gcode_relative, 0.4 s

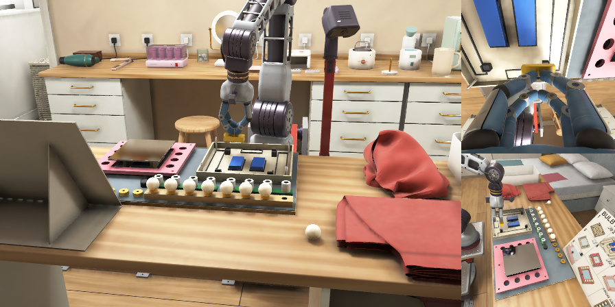R 562 -92 905, -15 -7 -99, 0 -100 8, 0, tips 18 -7 146, 18 9 146, -18 5 145, -18 -6 145. Base. Camera 1786 86 1314, -92 -15 -37, -15 99 -2

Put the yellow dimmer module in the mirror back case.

G91 G1 X-28.7 Y39.5 Z-13.5 A-0.2 B0.9 C-0.4 S0.0
